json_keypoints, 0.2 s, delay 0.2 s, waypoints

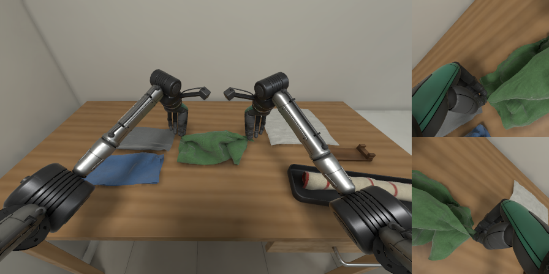R 588 -154 948, -21 1 -98, 97 -7 -21, 0, tips 13 40 125, 17 53 126, 3 50 126, -13 47 122, -28 49 109. L 607 87 946, -21 2 -98, -97 7 22, 0, tips 13 -40 124, 19 -52 126, 4 -45 124, -13 -47 122, -28 -49 109. Base. Head 0 35. Camera 129 0 1336, 76 0 -65, 0 -100 0
{"right": {"points": [613.6, -154.9, 1064.9, 578.1, -153.3, 949.8, 597.6, -154.6, 945.5], "thumb": [13.0, 39.9, 124.9], "index": [16.8, 52.5, 125.8], "middle": [3.3, 50.3, 126.4], "ring": [-12.9, 47.0, 122.1], "little": [-27.7, 49.1, 109.5]}, "left": {"points": [632.6, 83.6, 1063.4, 597.2, 87.3, 948.4, 616.7, 85.8, 944.1], "thumb": [12.8, -40.5, 123.7], "index": [18.9, -52.0, 125.8], "middle": [3.6, -44.9, 124.3], "ring": [-12.8, -46.6, 121.6], "little": [-27.6, -48.8, 109.3]}, "base": [0.0, 0.0, 0.000], "head": [0.000, 0.618]}

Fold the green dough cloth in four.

{"right": {"points": [638.5, -154.1, 1039.7, 603.0, -152.4, 924.6, 623.0, -153.8, 920.3], "thumb": [17.5, 65.8, 113.5], "index": [19.6, 37.1, 119.8], "middle": [4.4, 42.5, 121.9], "little": [-27.7, 49.7, 109.4]}, "left": {"points": [658.7, 84.8, 1037.5, 623.5, 88.3, 922.4, 643.0, 86.9, 918.2], "thumb": [17.7, -61.8, 114.8], "index": [19.6, -35.5, 118.7], "middle": [4.5, -40.9, 122.2], "ring": [-12.8, -47.3, 121.6], "little": [-27.7, -49.0, 109.3]}, "base": [0.3, 0.0, 0.000], "head": [0.002, 0.618]}
